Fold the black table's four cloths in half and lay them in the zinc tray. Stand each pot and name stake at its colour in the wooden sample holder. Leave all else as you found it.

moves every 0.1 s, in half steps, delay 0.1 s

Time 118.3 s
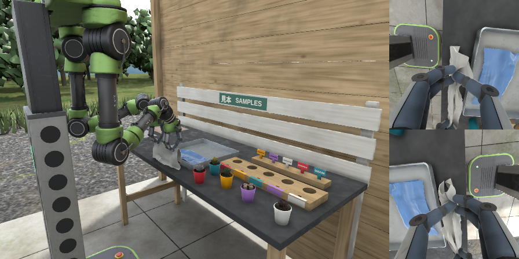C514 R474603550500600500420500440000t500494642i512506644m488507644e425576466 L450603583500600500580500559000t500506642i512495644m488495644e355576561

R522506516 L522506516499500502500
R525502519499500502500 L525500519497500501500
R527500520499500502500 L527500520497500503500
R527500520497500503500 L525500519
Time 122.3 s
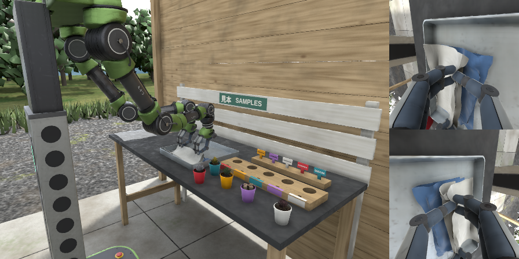C514 R506617574460587470431450448000t500495642i512506644m488507644e462560514 L482617607460587470570550551000t500506642i512495644m488495644e412560582

R512512508496500507500 L513512511496500507500
R512510508496500505500 L511510510496500505500
R512510508497500503500 L512510508497500503500
R511510510497500503500 L512508508497500503500
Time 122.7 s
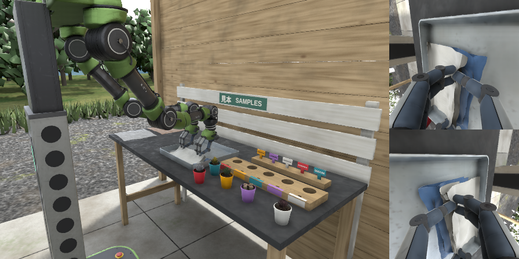C514 R509619576456584468433445450000t500495641i512506644m488507644e466556519 L485619609456584467567555550000t500506642i512495644m488495644e417556585

R512508508 L512508508
R509506505499500502500 L506506506
hold
hold
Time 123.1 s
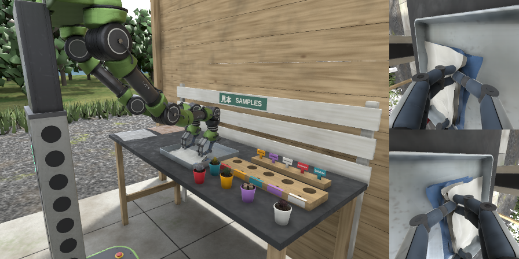C514 R511621578455583466434444451000t500495641i512506644m488507644e469552522 L487621610455582466566557549000t500506642i512495644m488495644e421552587

hold
hold
R495488496504500495500 L495488496503500497500
R490476492507500492500 L492478493507500492500
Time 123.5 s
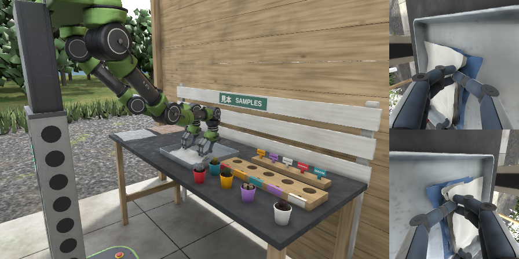C514 R511621578454582466434443451000t500495641i512506644m488507644e469551522 L487621610455583466566556549000t500506642i512495644m488495644e421552587

R487466489509500486500 L487468489511500487500
R483462488509500484500 L485462489511500485500
R483460488512500483500 L483458488511500485500
R483458488512500483500 L483458488512500483500
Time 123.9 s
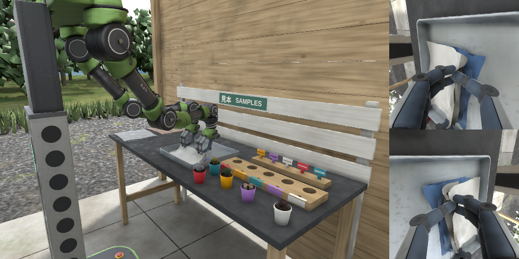C514 R510617577460587470430450448000t500495641i512506644m488507644e464557517 L486617609460587470570550552000t500506642i512495644m488495644e415558584

R487456489512500483500 L487456489512500483500
R490456492512500483500 L490456492515500482500
R493454496515500482500 L493454496515500482500
R495452496515500482500 L494452498515500482500
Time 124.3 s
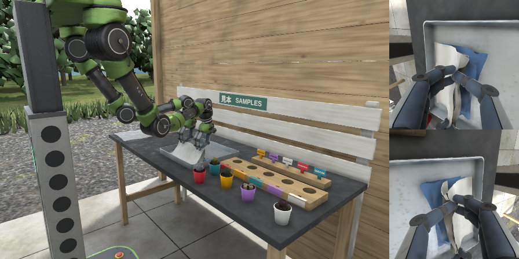C514 R508610575470592477426462445000t500495641i512506644m488507644e458563511 L484610608469592477574538555000t500506642i512495644m488495644e408563580

R496450499515500480500 L496450499515500480500
R498448499515500480500 L498448499515500480500
R498448499516500478500 L499448497516500478500
R501446498516500478500 L499446497516500478500
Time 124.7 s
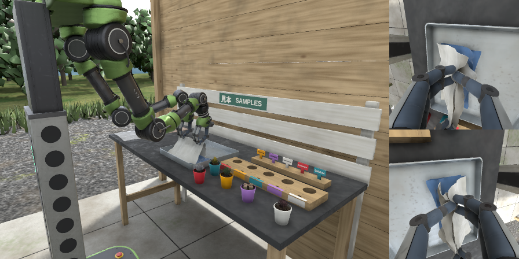C514 R508602575481597486422476442000t500495641i512506644m488507644e454566507 L484602608481597486578524558000t500506642i512495644m488495644e402566577

R499448497516500476500 L498446499518500478500
R500446500516500478500 L500448500518500478500
R506454506516500478500 L508454507515500480500
R518462515515500482500 L519464513515500480500
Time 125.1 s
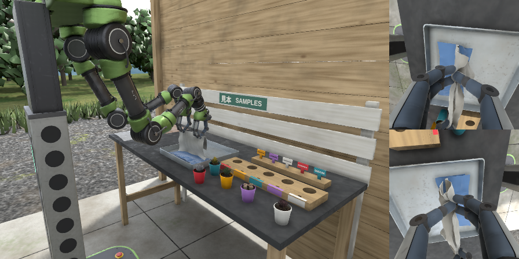C514 R508593576494600495420492440000t500495641i512506644m488507644e450569503 L484593608493600496580508560000t500506642i512495644m488495644e398569574

R532476523512500483500 L532474523512500483500
R542484531511500485500 L540484530511500485500
R547488535511500485500 L547488535511500487500
R547488535511500487500 L547490537511500487500
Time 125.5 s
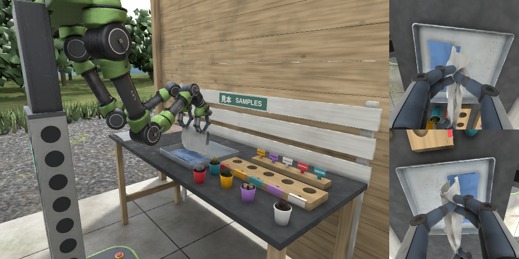C514 R513588579504600503420505440000t500495641i512506644m488507644e450569503 L489588612504600503580495560000t500506642i512495644m488495644e398569574

R547488535511500487500 L547488535511500487500
R547488535511500487500 L546488534511500485500
R547488535511500485500 L547488535511500485500
R547490535511500485500 L547488537509500484500
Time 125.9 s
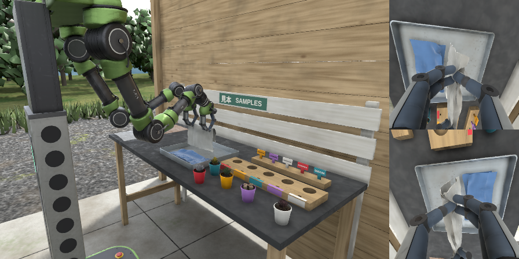C514 R522586586512599509421515441000t500495641i512506644m488507644e453567506 L498587618512599509579485559000t500506642i512495644m488495644e401567576

R547490535511500485500 L547490537509500486500
R547490535511502487500 L547488535509500486500
R546492534509502486500 L546492534511500487500
R546496534508500488500 L546496534511500487500
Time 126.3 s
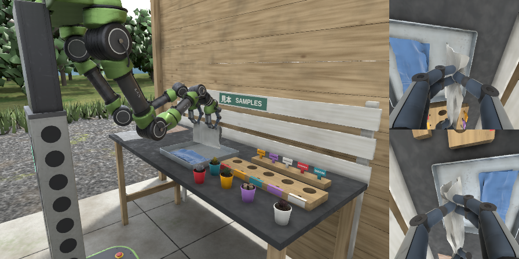C514 R530585592520597515422525442000t500495641i512506644m488507644e456565509 L506585625520597515578476558000t500506642i512495644m488495644e405565578

R544500534508500488500 L546502534510500489500
R544504532508500490500 L544506532508500490500
R544506532508500490500 L544506532507500492500
R542508531507500492500 L542506531505500491500
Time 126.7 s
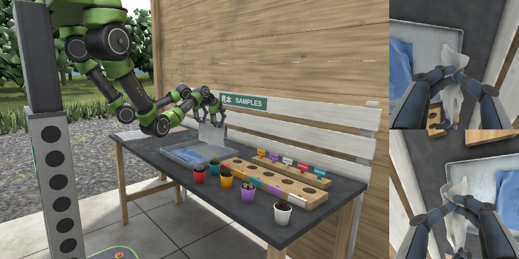C514 R538585598526595519424533444000t500495641i512506644m488507644e459562512 L514585631526595520576467556000t500506642i512495644m488495644e409562580

R542506531507500492500 L540506530505500491500
R540508530507500492500 L539508530505500491500
R539506528507500492500 L539506530507500492500
R535506527507500492500 L537506529507500492500
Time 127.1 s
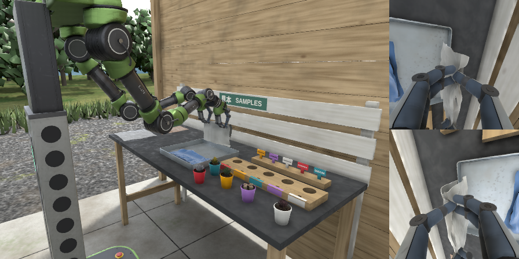C514 R546586604531592523426538445000t500495641i512506644m488507644e462559516 L522587636530593523574462555000t500506642i512495644m488495644e413559582

R535504527507500492500 L535506527507500492500
R534506526505500491500 L534506524505500491500
R532506523504500493500 L532504523505500491500
R530504523504500493500 L530504523504500493500
